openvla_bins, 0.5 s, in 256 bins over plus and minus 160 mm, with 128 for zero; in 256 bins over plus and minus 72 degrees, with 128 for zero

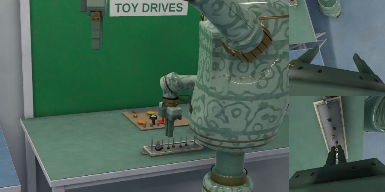R 100 152 1941, -3 96 27, 42 26 -87, 8. L -126 -148 1292, -3 96 27, 4 27 -96, 110. Base. Camera 1550, 3 -96 -27

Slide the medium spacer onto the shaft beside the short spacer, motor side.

127 133 129 128 128 128 1 128 128 128 128 128 128 255 128 128 128
